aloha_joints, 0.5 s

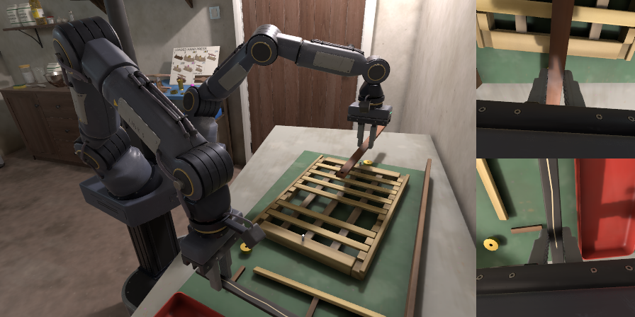R joints -6 38 -21 82 -8 58 -7, 535 -300 78, 0 0 -100, 1 -100 0, 19. L joints -11 56 -45 53 17 75 68, 622 318 102, 0 0 -100, -100 4 0, 21. Torso joints 458. Base. Camera 804 -559 506, -55 70 -46, 81 58 -9
[-0.194, 0.974, -0.784, 0.920, 0.301, 1.310, 1.185, 0.19, -0.107, 0.668, -0.367, 1.429, -0.138, 1.017, -0.115, 0.17, 0.458, 0.000, 0.000, 0.000]

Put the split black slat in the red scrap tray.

[-0.194, 0.975, -0.784, 0.921, 0.301, 1.309, 1.185, 0.08, 0.052, 0.668, -0.389, 1.331, -0.103, 1.051, -0.317, 0.08, 0.459, 0.000, 0.000, 0.000]
